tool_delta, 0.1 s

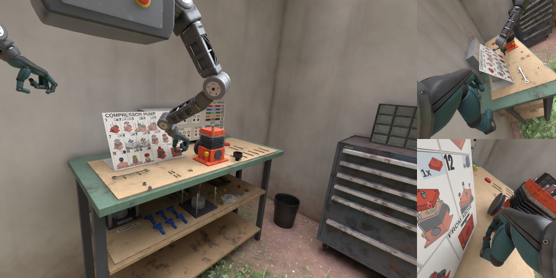R -138 372 1125, 0 100 1, 78 0 62, 2, tips 17 34 106, 18 59 108, 6 44 64, -10 41 57. L -643 63 790, 0 100 0, -54 0 -84, 30, tips 15 -16 107, 16 -78 108, 6 -44 74, -10 -40 66. Base. Camera 425, 2 24 97, 100 -6 0

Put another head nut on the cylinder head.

R500500493500500500498t501504498i501493496m500501499r500500500 L500500500500500500501t500500500i500501500m500500500r500500499 B500500500
